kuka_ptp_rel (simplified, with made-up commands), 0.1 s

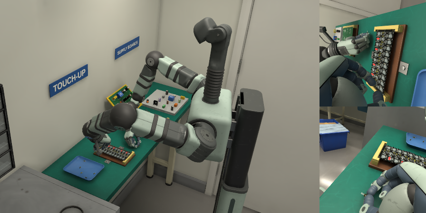R joints 112 20 -1 102 -40 -35 -59, 363 -136 1, -55 19 -81, 34 94 -1, 0, tips 14 32 90, 16 44 92, 5 37 58, -8 34 52. L joints 119 19 34 95 -2 -32 -129, 503 34 77, 36 -17 -92, 56 83 6, 4, tips 14 -27 90, 15 -52 92, 6 -36 62, -8 -34 55. Torso joints 689. Base. Camera 89 1257 1049, 11 -86 -49, -98 -18 8

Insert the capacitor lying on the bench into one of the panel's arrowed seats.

R: PTP_REL {A1 0.73, A2 0.04, A3 -0.18, A4 0.49, A5 0.01, A6 -0.18, A7 0.12}
R: SET_ring({ring_x 0.0, ring_y 1.0, ring_z -0.8})
L: GRIP(4.8)
